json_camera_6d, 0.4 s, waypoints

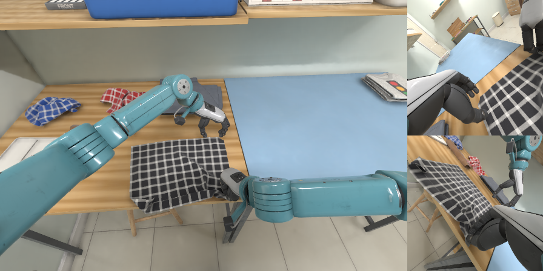R 75 174 544, 0 66 75, -36 -70 61, 0, tips 16 41 123, 21 56 125, 5 57 125. L 34 -6 656, 1 66 75, -99 9 -6, 41, tips 15 -19 124, 21 -75 125, 4 -75 125. Base. Head 9 49. Camera 1331, 0 -66 -75
{"right": {"position": [0.075, 0.174, 0.544], "rotation": [-0.933, 0.271, -0.235, -0.359, -0.703, 0.614], "gripper": 0.000, "thumb": [0.016, 0.041, 0.123], "index": [0.021, 0.056, 0.125], "middle": [0.005, 0.057, 0.125]}, "left": {"position": [0.034, -0.006, 0.656], "rotation": [0.111, 0.747, -0.656, -0.994, 0.093, -0.063], "gripper": 0.041, "thumb": [0.015, -0.019, 0.124], "index": [0.021, -0.075, 0.125], "middle": [0.004, -0.075, 0.125]}, "base": [0.000, 0.000, 0.000], "head": [0.151, 0.851]}

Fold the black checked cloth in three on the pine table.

{"right": {"position": [0.075, 0.174, 0.544], "rotation": [-0.933, 0.270, -0.236, -0.359, -0.703, 0.614], "gripper": 0.000, "thumb": [0.016, 0.045, 0.122], "index": [0.021, 0.052, 0.124], "middle": [0.005, 0.055, 0.124]}, "left": {"position": [0.039, -0.003, 0.694], "rotation": [0.087, 0.753, -0.653, -0.996, 0.077, -0.044], "gripper": 0.042, "thumb": [0.015, -0.019, 0.124], "index": [0.021, -0.076, 0.125], "middle": [0.004, -0.075, 0.125]}, "base": [0.000, 0.000, 0.000], "head": [0.152, 0.851]}
